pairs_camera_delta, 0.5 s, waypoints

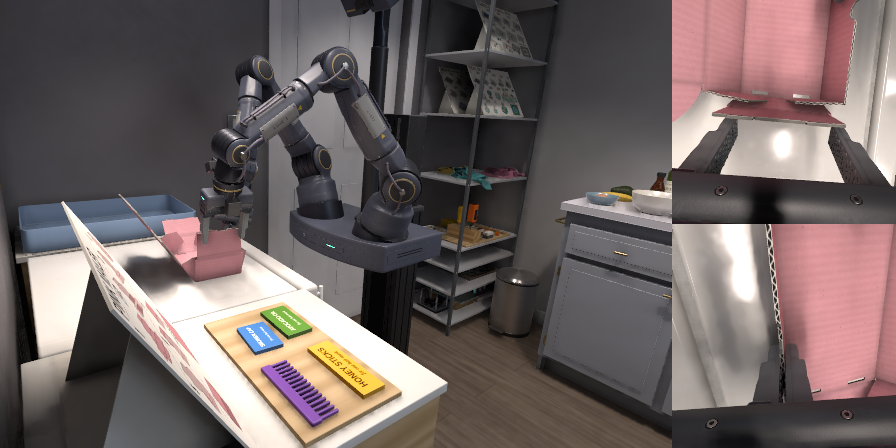R -323 59 1163, -26 96 10, -76 -14 -63, 2. L -272 27 977, -21 86 47, 80 -12 59, 82. Base. Camera 1271, 5 -96 -27

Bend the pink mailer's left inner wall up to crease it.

R: position x=-1 y=+3 z=+0 rotation rx=+0.1 ry=-0.1 rz=-0.1 grip=-2 | L: position x=+35 y=+43 z=-39 rotation rx=+2.9 ry=-0.4 rz=+2.2 | base forward=+0 left=+0 turn_left=+0.0
